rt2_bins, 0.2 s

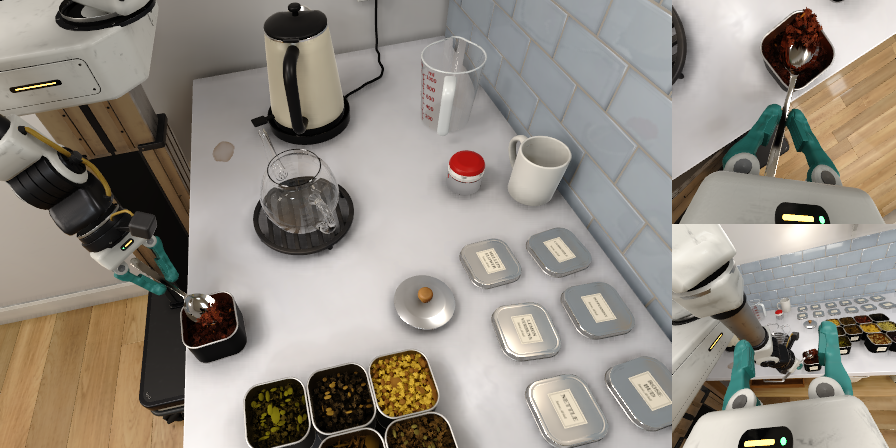R 345 -18 377, -9 99 -8, 99 9 7, 72. L 329 165 85, 32 38 -87, 69 -72 -6, 7. Camera 697 383 587, -63 7 -78, 20 98 -7

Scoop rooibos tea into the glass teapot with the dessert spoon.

0 128 128 128 128 128 128 0 125 125 130 143 113 128 254
